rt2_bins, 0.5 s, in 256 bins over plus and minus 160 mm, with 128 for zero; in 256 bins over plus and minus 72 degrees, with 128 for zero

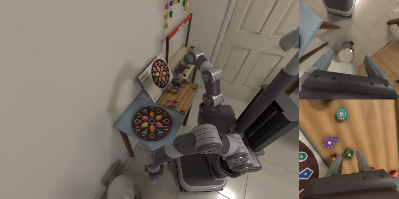R 225 -539 51, 0 0 -100, -72 69 0, 44. L 466 194 134, 0 0 -100, 0 100 0, 94. Base. Camera 455 405 1030, 2 -65 -76, -100 2 -5

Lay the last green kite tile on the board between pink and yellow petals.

0 128 128 120 127 128 128 136 128 128 128 128 128 128 0 128 128 128
